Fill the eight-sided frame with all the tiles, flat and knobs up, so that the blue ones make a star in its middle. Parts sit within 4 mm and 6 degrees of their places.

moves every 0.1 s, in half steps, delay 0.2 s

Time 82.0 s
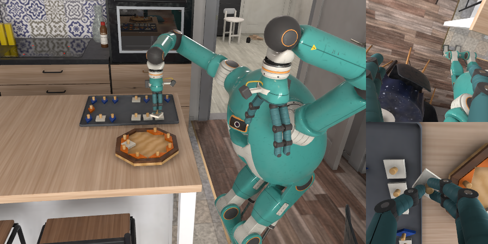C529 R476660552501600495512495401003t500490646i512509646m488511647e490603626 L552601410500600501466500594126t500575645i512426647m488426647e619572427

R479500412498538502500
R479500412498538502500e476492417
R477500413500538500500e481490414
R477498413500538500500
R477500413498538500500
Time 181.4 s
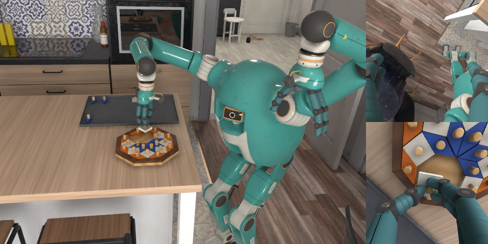C529 R469662529497600497460496408003t500490646i512507647m488512647e458602605 L579601432500600501442499581126t500575645i512426647m488426647e639572466

hold
R500508500
R500516500498500500500
R500520502498498500500
R500522502
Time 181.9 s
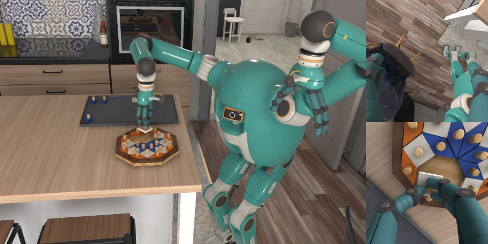C529 R469663529498600497461496408003t500490646i512507647m488512647e458603605 L579601432500600501442499581126t500575645i512426647m488426647e639572466

R500520500
R500516500
R503512504
R504510507
R501508506
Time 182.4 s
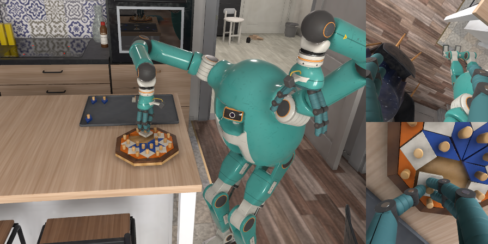C529 R469668529498600496461496408003t500490646i512507647m488512647e457605606 L579601432500600501442499581126t500575645i512426647m488426647e639572466

R500506502
R500504500
hold
hold
R500502500t500501500i500499500m500498500
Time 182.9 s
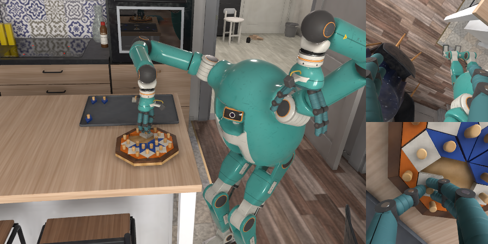C529 R470670530498600496461496408003t500489646i512507647m488512647e457606606 L579601432500600501442499581126t500575645i512426647m488426647e639572466

Rt500499500i500501500m500499500
Rt500498500i500502500m500502500
R500500500t500497500i500503500m500503500
R500490500t500496500i500505500m500504500
R500476500t500493500i500512500m500508500
R499462504t500493500
R496460511500498500500m500503500
R492470530500492500500i500503500m500499500e507484537
